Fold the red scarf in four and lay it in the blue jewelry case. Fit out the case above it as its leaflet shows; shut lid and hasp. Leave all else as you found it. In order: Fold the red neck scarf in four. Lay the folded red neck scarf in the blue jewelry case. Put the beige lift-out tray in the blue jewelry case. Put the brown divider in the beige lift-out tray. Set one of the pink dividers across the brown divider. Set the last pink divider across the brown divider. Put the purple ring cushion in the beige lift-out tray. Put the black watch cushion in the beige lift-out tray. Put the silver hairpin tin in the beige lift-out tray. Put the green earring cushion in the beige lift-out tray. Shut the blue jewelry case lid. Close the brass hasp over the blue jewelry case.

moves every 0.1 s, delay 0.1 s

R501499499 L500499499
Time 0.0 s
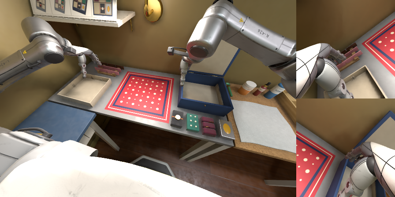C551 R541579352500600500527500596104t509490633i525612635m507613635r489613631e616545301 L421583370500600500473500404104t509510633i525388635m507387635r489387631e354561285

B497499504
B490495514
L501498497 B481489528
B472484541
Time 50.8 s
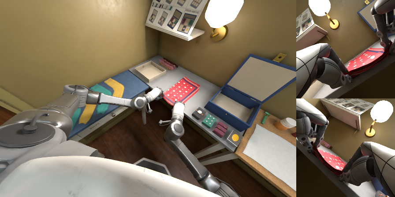C551 R549646351524573565525431568000t517541636i518555636m507548569r489545561e579644230 L528646375554572543444569454000t517460635i518445635m507452568r489454561e407596331

Rt506543477 Lt506458478
Rt506543477 Lt506458478
Rt506543477 Lt506458478
Rt506543477 Lt506458478
Rt506543477 Lt506458478
Rt506543477 Lt506458478
Rt506543477 Lt506458478
Rt506543477 Lt506458478
Rt506543477 L501498499t506458478
R501495500t506543477 L502494499t506458478
R503489502t506543477 L504489501500501501500t506458478
R507479506499500501500t506543477 L507479504499501502500t506458478
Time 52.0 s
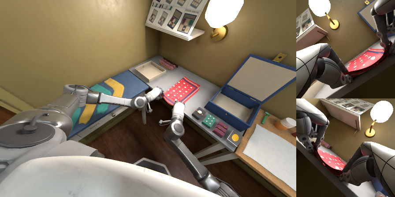C551 R549645352524573565525431568000t517541636i518555636m507549567r489546560e579644230 L528645375554572543444569455000t517460635i518445635m507452568r489453560e407595331

R511469509498499501500t506543477 L511470508498501502500t506458478e505478515
R515461512496499501500t506543477e508495526 L515460512498500503500t506458478e511468521
R518455515496500501500t506543477e509492534 L518455515498500504500t506458478e515460525
R519453516496501501500t506543477e508489538 L521452516497500504500t506458478e518455525
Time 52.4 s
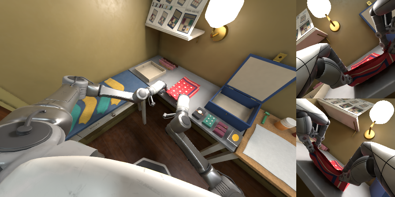C551 R554632356522575562525434571000t517541636i518555636m507549567r489546560e581643236 L533632379552575541441566453000t517460635i518445635m507452568r489453560e409587337

R520451517495500502500t506543477e508486541 L521451516497500504500t506458478e520451523
R520450516495500502500t506543477e509483543 L520451516497500504500t506458478e521448521
R519450516496500501500t506543477e509481545 L519451515498500504500t506458478e521447517
R517449514496501501500t506543477e508478546 L518449514498500504500t506458478e521445514
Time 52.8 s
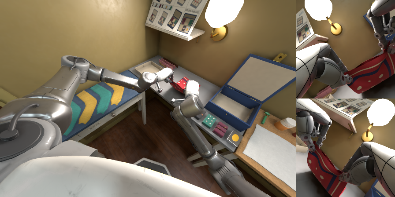C551 R562613363520580557527440575000t517541636i518555636m507549567r489546560e584638252 L541613386548580537437560451000t517460635i518445635m507452568r489453560e416567346

R516449513495501501500t506543477e506475547 L516448513497500504500t506458478
R514447511496500501500t506543477e505472546 L514446511497499504500t506458478
R512447510496500501500t506543477e504469545 L512446509497499504500t506458478
R511446509496500502500t506543477e504466544 L511446507498499504500t506458478
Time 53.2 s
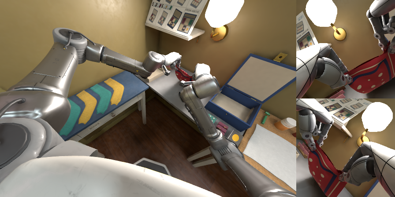C551 R568592369518584552528445579000t517542636i518555636m507549567r489546560e587628270 L547592392543584534434555448000t517459635i518445635m507452568r489453560e424543350

R510447509496498501500t506543477 L509446506498498504500t506458478
R508448508497495501500t506543477 L503448500498495503500t506458478
R505448508498491501500t506543477 L497448494499491502500t506458478
R502449507499487500500t506543477 L489450487499488502500t506458478e504447482
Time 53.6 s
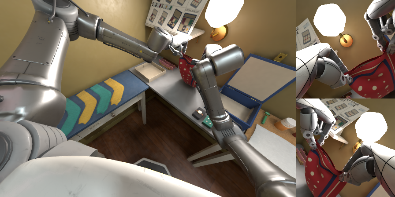C551 R572571373514587548525450583000t517542636i518555636m507549567r489546560e589613287 L550571393538587533435550443000t517459635i518445635m507452568r489453560e429520347

R500450506499484500500t506543477 L485451484499486502500t506458478e502447478
R499453506499484500500t506543477 L484453483500485501500t506458478e502451477
R499458505500485500500t506543477 L486458484500486501500t506458478
R499468504500489500500t506543477 L490469488500489501500t506458478
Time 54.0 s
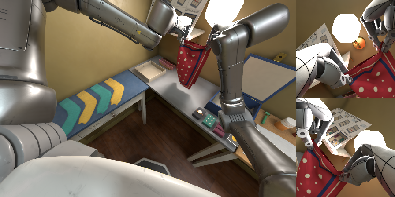C551 R571551376504588548506452588000t517542636i518555636m507549567r489546560e592598299 L544551388531587538447549431000t517459635i518445635m507452568r489453560e429499339

R500479503500493501500t506543477 L493480492499493501500t506458478
R500490501501496501500t506542477 L496490496500497501500t506458478
Rt506542477 L499496498500499501500t506458478
Rt506542477 Lt506458478
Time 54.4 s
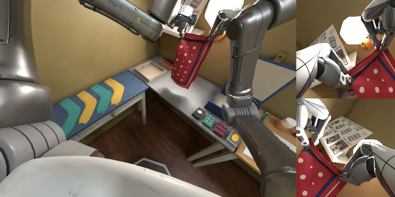C551 R571544377499588548498452588000t517542636i518555636m507549567r489546560e594591302 L541544386527588540452548427000t517459635i518445635m507452568r489453560e429490334

Rt506543477 Lt506458478
Rt506543477 Lt506458478
Rt506543477 Lt506458478 B500500498
Rt506543477 Lt506458478 B500502489
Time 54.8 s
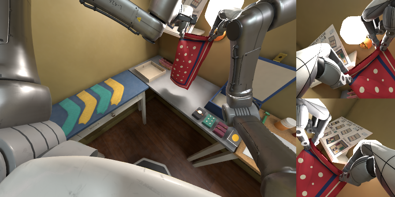C551 R571544377498588548498452588000t517541635i518555636m507549567r489546560e594591302 L541544386526588540452548426000t517459635i518445635m507452568r489453560e429490334

Rt506543477 Lt506458478 B501504475
Rt506543477 Lt506458478 B501506460
Rt506543477 Lt506458478 B502507448
Rt506543477 Lt506458478 B502509437
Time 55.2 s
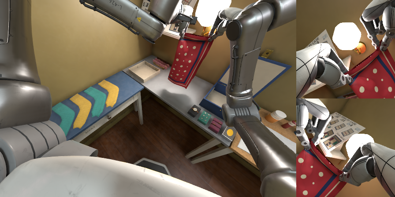C551 R571544377499588548498452588000t517541635i518555636m507549567r489546560e593591304 L541544386526588540452548426000t517459635i518445635m507452568r489453560e428490332

Rt506543477 Lt506458478 B503510429
Rt506543477 Lt506458478 B503511425
Rt506543477 L499499498t506458478 B503511422
Rt506543477 Lt506458478 B503511423
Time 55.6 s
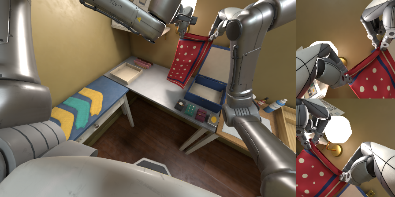C551 R571544377498588548498452588000t517541635i518555636m507549567r489546560e592591304 L541544386526588540452548426000t517459635i518445635m507452568r489453560e426490331

Rt506543477 Lt506458478 B503510428
Rt506543477 Lt506458478 B503509434
Rt506543477 Lt506458478 B502508444
Rt506543477 Lt506458478 B501506456
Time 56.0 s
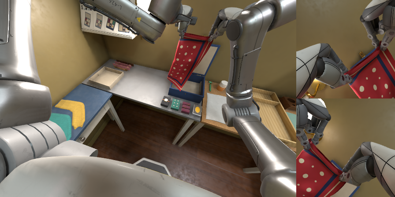C551 R571544377498588548498452587000t517541635i518555636m507549567r489546560e592591304 L541544385526588540452548426000t517459635i518445635m507452568r489453560e427490332

Rt506543477 Lt506458478 B501504470
Rt506543477 Lt506458478 B501502484
Rt506543477 Lt506458478
R499499500t506543477 Lt506458478
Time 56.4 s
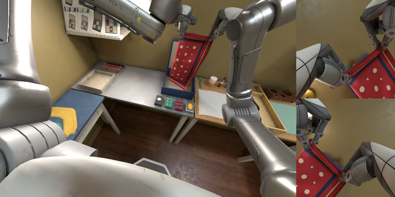C551 R571544377498587548498452587000t517541635i518555636m507549567r489546560e593591302 L541544386526588540452548426000t517459635i518445636m507452568r489453560e429490334

Rt506543477 Lt506458478
Rt506543477 Lt506458478
Rt506543477 Lt506458478
Rt506543477 Lt506458478
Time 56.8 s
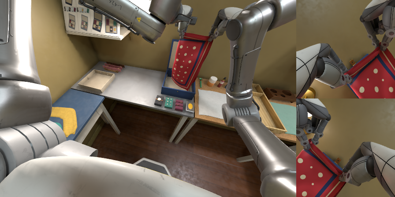C551 R571544377498588548498452588000t517541635i518555636m507549567r489546560e594591302 L541544386526588540452548426000t517459635i518445635m507452568r489453560e429490334

Rt506543477 Lt506458478
Rt506543477 Lt506458478
Rt506543477 Lt506458478
Rt506543477 Lt506458478
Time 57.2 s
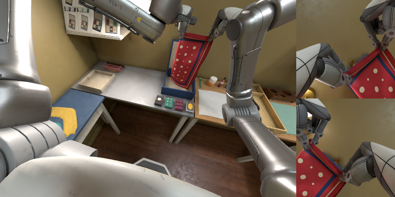C551 R571544377498588548498452588000t517541635i518555636m507549567r489546560e594591302 L541544386526588540452548426000t517459635i518445635m507452568r489453560e429490334

Rt506543477 Lt506458478
Rt506543477 Lt506458478
Rt506543477 Lt506458478
Rt506543477 Lt506458478
Rt506543477 Lt506458478
Rt506543477 Lt506458478
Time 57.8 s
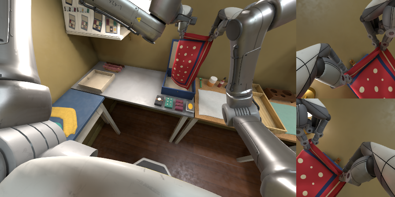C551 R571544377498588548498452588000t517541635i518555636m507549567r489546560e594591302 L541544386526588540452548426000t517459635i518445635m507452568r489453560e429490334

Rt506543477 Lt506458478
Rt506543477 Lt506458478
Rt506543477 Lt506458478
Rt506543477 Lt506458478
R500499501t506543477 L500499501t506458478
R501499504t506543477 L501499504t506458478
R502500509t506543477 L502500509t506458478
R503501513t506543477 L503501513t506458478
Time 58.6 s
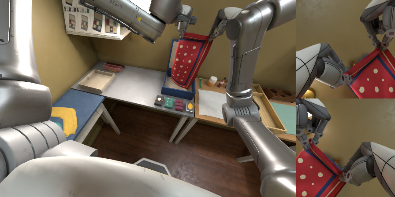C551 R571544378498588548498452588000t517541635i518555636m507549567r489546560e594591302 L541544387526588540452548426000t517459635i518445635m507452568r489453560e429490334

R504502518t506543477 L504502518t506458478
R505503521t506543477 L505503521t506458478
R506505524t506543477 L506506525t506458478e512510508
R506507526t506543477 L506508527t506458478
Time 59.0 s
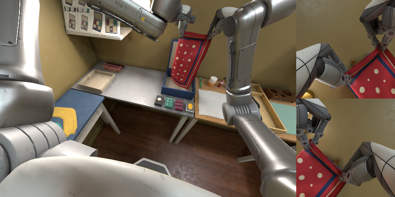C551 R573545386498588548498452588000t517541635i518555636m507549567r489546560e594589303 L543545394526588540452548426000t517459635i518445635m507452568r489453560e432493336

R507510525t506543477 L507510526t506458478
R506513523t506543477 L506511524t506458478
R506515521t506543477 L506514521t506458478
R505516519t506543477 L505515519t506458478
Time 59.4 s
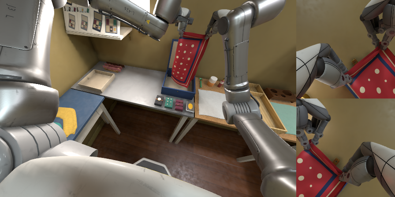C551 R576549396498588548498452588000t517541635i518555636m507549567r489546560e593589303 L546550405526588540452547426000t517459635i518445635m507452568r489453560e436498339

R505516517t506543477 L505516516t506458478e511518510
R504516515t506543477 L504516514t506458478e511516509
R504514512t506543477 L503514512t506458478
R503513509t506543477 L503513510t506458478
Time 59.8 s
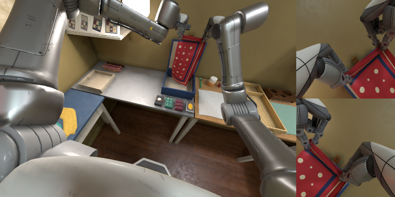C551 R578557404498588548498452588000t517541635i518555636m507549567r489546560e592590303 L548557413526588540452547426000t517459635i518445635m507452568r489453560e440504343

R502510507t506543477 L502510508t506458478
R502508506t506543477 L502508505t506458478
R501505504t506543477 L501505503t506458478
R500504502t506543477 L500503502t506458478
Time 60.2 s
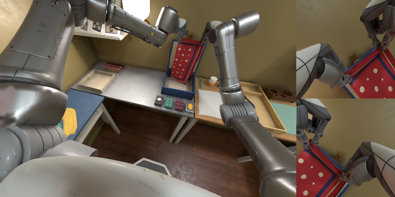C551 R579562408498588548498452588000t517541635i518555636m507549567r489546560e592592302 L549562417526588540452548426000t517459635i518445635m507452568r489453560e442509345

Rt506543477 Lt506458478
Rt506543477 Lt506458478
Rt506543477 L500499499t506458478
Rt506543477 Lt506458478
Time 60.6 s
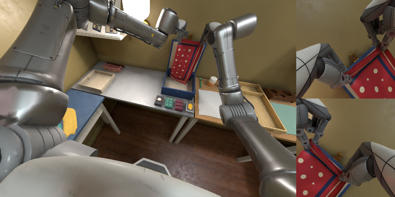C551 R579563409498588548498452588000t517541635i518555636m507549567r489546560e592592302 L549563418526588540452548426000t517459635i518445635m507452568r489453560e442510345

Rt506543477 Lt506458478
Rt506543477 Lt506458478
Rt506543477 Lt506458478
Rt506543477 Lt506458478
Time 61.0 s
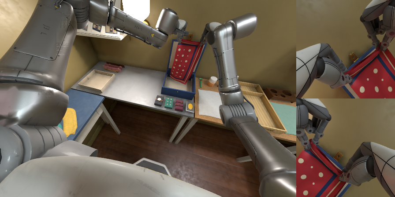C551 R579563409498588548498452588000t517541635i518555636m507549567r489546560e592592302 L549563418526588540452548426000t517459635i518445635m507452568r489453560e443510346

Rt506543477 Lt506458478
Rt506543477 Lt506458478
Rt506543477 Lt506458478
R501497501t506543477 L500497501t506458478
R502495504t506543477 L501495504t506458478
R503493509t506543477 L503493508t506458478
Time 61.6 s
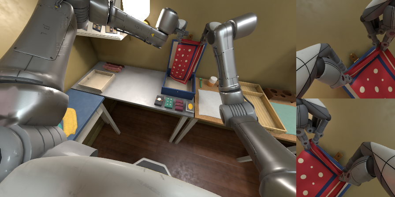C551 R579562410498588548498452588000t517541635i518555636m507549567r489546560e592592302 L549562418526588540452548426000t517459635i518445635m507452568r489453560e443510346

R504492512t506543477 L504492512t506458478
R504493514t506543477 L504493514t506458478
R504496514t506543477 L504496515t506458478e515504501
R503497512t506543477 L503498512t506458478e514504501
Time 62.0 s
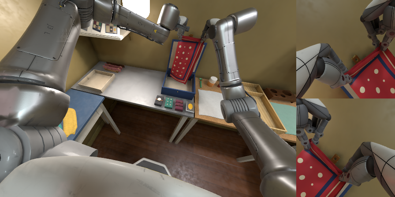C551 R581560415498588548498452588000t517541635i518555636m507549567r489546560e591587305 L551560424526588540452548426000t517459635i518445635m507452568r489453560e446510345

R503499509t506543477 L502499508t506458478
Rt506543477 L501500503t506458478
R500501498t506543477 L499501499t506458478
R498503493t506543477 L498503494t506458478
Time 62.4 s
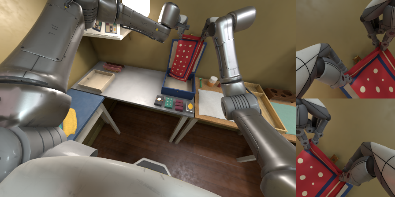C551 R582560419498588548498452588000t517541635i518555636m507549567r489546560e591584306 L552560427526588540452548426000t517459635i518445635m507452568r489453560e449510345

R497505490t506543477 L497505490t506458478
R496506487t506543477 L496507487t506458478
R495509485t506543477 L496508484t506458478
R495510484t506543477 L495509483t506458478
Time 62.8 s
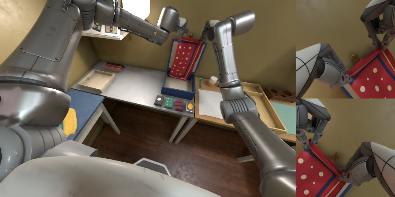C551 R581563415499587549498451587000t517541635i518555636m507549567r489546560e591588304 L551563424526588540452548426000t517459635i518445635m507452568r489453560e447511346

R495511483499500500500t506543477 L495511483t506458478
R495513482t506543477i508461476 L495515483t506458478e495506502
R494517482498500500500t506543477 L495517482499500501500t506458478e496506502
R494520482498500500500t506543477 L495519481498500501500t506458478e496507502
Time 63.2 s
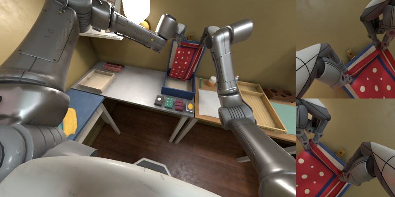C551 R579568408499588548498452588000t517541635i518555636m507549567r489546560e592595300 L549568417526588540452548426000t517459635i518445635m507452568r489453560e443514347

R495520481497500500500t506543477 L495520481497500501500t506458478
R495521481497500500500t506543477 L494522481497500502500t506458478
R494521480497500500500t506543477 L494522480t506458478
R494523479497500500500t506543477 L494523478498500502500t506458478
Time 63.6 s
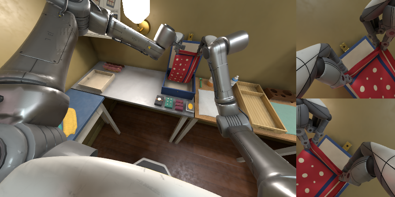C551 R577577401499589545498455589000t517541635i518555636m507549567r489546560e591603295 L547577409524589538451545425000t517459635i518445635m507452568r489453560e440516347

R493523478497500500500t506543477 L494524477t506458478
R493524477497500500500t506543477 L494524477498500502500t506458478e498510503
R493525476497500500500t506543477 L493525476497500502500t506458478e498508502
R493525476497500500500t506543477 L493524476497500502500t506458478e498509502
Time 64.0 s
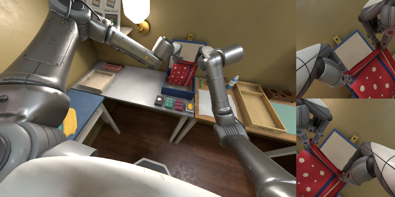C551 R574587392499591542498458591000t517541635i518555636m507549567r489546560e590612288 L544587400522591535451542424000t517459635i518445636m507452568r489453560e437521349

R493526475497500500500t506543477 L493525475497500501500t506458478e498513503
R493526475497500500500t506543477 L493526475498500501500t506458478e499513503
R493525476497500500500t506543477 L493526475498501502500t506458478e500514503
R492525476496500500500t506543477 L493526475497501502500t506458478e499516503
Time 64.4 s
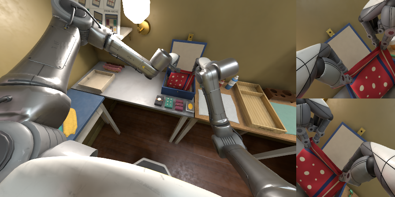C551 R571598382499592539498461592000t517541635i518555636m507549567r489546560e589621279 L541598390521592532450539422000t517459635i518445636m507452568r489453560e436524350

R493524476t506543477 L494524476497500502500t506458478e501515503
R495521480497500500500t506543477 L495520480t506458478e503511502
R496515485t506543477 L496515485499500501500t506458478e501510502
R498507492t506543477 L498507492t506458478e501506501
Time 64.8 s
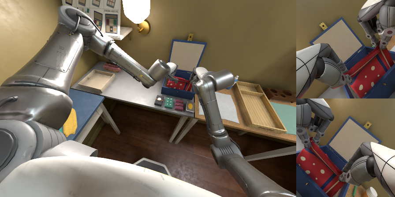C551 R569607373499594535498465594000t517541635i518555636m507549567r489546560e587628270 L539607382519594530449535422000t517459635i518445636m507452568r489453560e436530351

R499502497t506543477 Lt506458478
Rt506543477 Lt506458478
Rt506543477 L500499499t506458478
Rt506543477 Lt506458478
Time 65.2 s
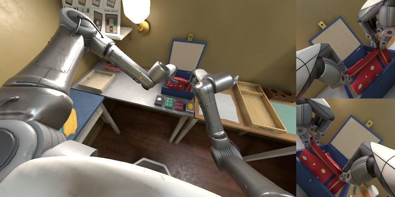C551 R568609372499594535498465594000t517541635i518555636m507549567r489546560e587629268 L538609380519594529449535421000t517459635i518445636m507452568r489453560e436531351

Rt506543477 Lt506458478
Rt506543477 Lt506458478
Rt506543477 Lt506458478
Rt506543477 Lt506458478
Rt506543477 Lt506458478
Rt506543477 Lt506458478
Rt506543477 Lt506458478
Rt506543477 Lt506458478
Rt506543477 Lt506458478
Rt506543477 Lt506458478
R501501502t506543477 L501501503t506458478
R503504508t506543477 L503504508t506458478
R506508517501501500500t506543477 L506509517501499499500t506458478
R508512525502501500500t506543477 L508513525502499499500t506458478
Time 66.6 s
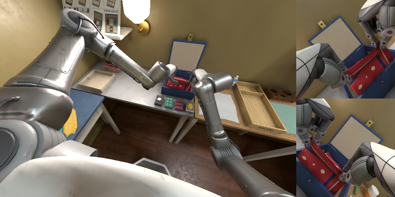C551 R569610374499594535498465594000t517541635i518555636m507549567r489546560e587629269 L539610382519594529449534421000t517459635i518445636m507452568r489453560e437532351

R510516530503501500500t506543477 L509515531502499499500t506458478e511519503
R511517533503501500500t506543477 L510516532502499499500t506458478e516520502
R510518532503502499500t506543477e497495510 L510518532503498498500t506458478e515522502
R509521530t506543477 L510521530t506458478
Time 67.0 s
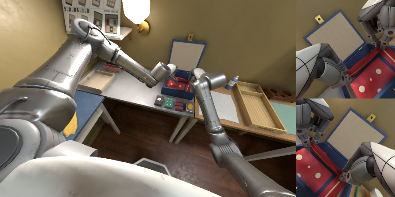C551 R573616386499593537500463593000t517541635i518555636m507549567r489546560e587627272 L543616394519593531451537421000t517459635i518445636m507452568r489453560e441538352

R508522528502501500500t506543477 L508522529t506458478
R507527527502501500500t506543477e505492509 L507527527501499499500t506458478
R507526526t506543477e507490510 L507526526501498499500t506458478
R508526524501501500500t506543477e501490512 L507525525t506458478
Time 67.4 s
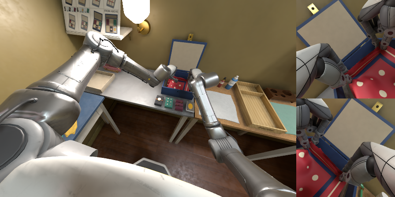C551 R577626398500592538501462592000t517541635i518555636m507549567r489546560e587624276 L547626407520592533452538421000t517459635i518445636m507452568r489453560e447549352

R507523521t506543477e495492512 L506522522t506458478
R505519518501501500500t506543477e494493512 L504519518t506458478
R503516515t506543477 L504516515t506458478
R503515513t506543477 L504515513t506458478
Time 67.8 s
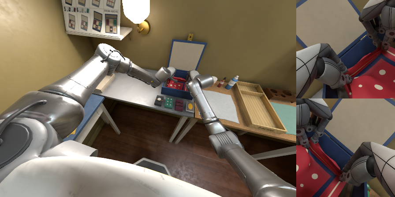C551 R580636407501592539502461592000t517541635i518555636m507549567r489546560e586621280 L549636416519592533453538420000t517459635i518445636m507452568r489453560e453559351

R502512510t506543477 L503512511t506458478
R502508507t506543477e501493508 L502508507t506458478
R501503504t506543477e503494506 L500503503t506458478
Rt506543477 L500500500t506458478
